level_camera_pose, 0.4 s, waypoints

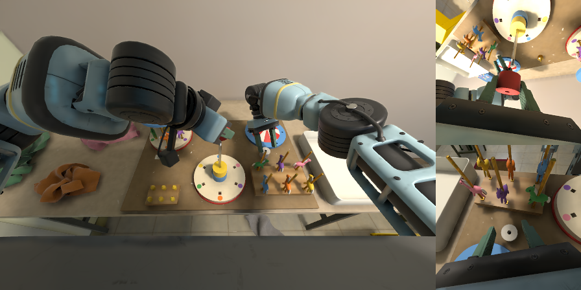R 199 462 359, 25 76 -59, -91 -2 -41, 55. L 8 253 252, 46 77 45, -71 1 71, 43. Base. Head 0 51. Camera 534, 0 78 62, 100 0 0
R550615340525576441409498459055 L502563313546577545429501571043 B500500500 E500500

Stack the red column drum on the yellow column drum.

R549617340524576440408498461055 L502588313546577545429501571030
